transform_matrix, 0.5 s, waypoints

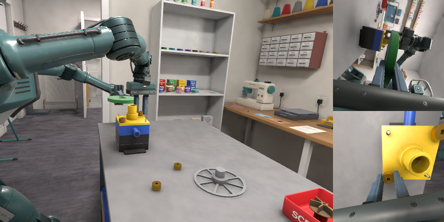R 509 46 127, 0 0 -100, -100 -9 0, 24. L 504 303 141, -15 -99 1, 1 0 100, 16. Base. Camera 203 -714 323, 48 85 -22, 88 -48 6
right matrix: 0.085 -0.996 -0.002 0.509 -0.996 -0.085 -0.005 0.046 0.005 0.003 -1.000 0.127; gripper: 0.024
left matrix: 0.989 0.014 -0.147 0.504 -0.147 0.004 -0.989 0.303 -0.013 1.000 0.006 0.141; gripper: 0.016
base: 0.000 0.000 0.000

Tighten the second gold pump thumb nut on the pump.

right matrix: 0.079 -0.997 -0.003 0.509 -0.997 -0.079 -0.003 0.046 0.002 0.003 -1.000 0.127; gripper: 0.039
left matrix: 0.989 0.015 -0.147 0.504 -0.147 0.007 -0.989 0.303 -0.014 1.000 0.009 0.141; gripper: 0.014
